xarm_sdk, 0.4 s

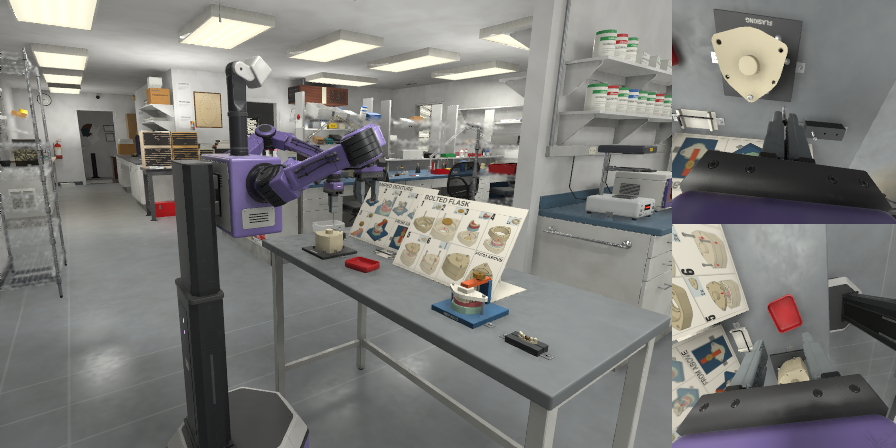R 431 -220 262, 0 0 -100, -100 -1 0, 50. L 494 105 164, 1 0 -100, 6 100 0, 8. Base. Camera -401 -1299 471, 53 82 -22, 84 -54 1
right.set_servo_cartesian([431.0, -219.8, 262.0, 179.8, 0.0, -89.7])
right.set_gripper_position(453)
left.set_servo_cartesian([493.8, 104.5, 163.8, 179.8, 0.3, 176.6])
left.set_gripper_position(74)
base.move(0.0, 0.0, 0.0)

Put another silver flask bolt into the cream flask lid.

right.set_servo_cartesian([430.7, -220.2, 261.9, 179.8, 0.0, -89.7])
left.set_servo_cartesian([427.4, 17.2, 184.2, 180.2, 0.1, 215.1])
left.set_gripper_position(0)
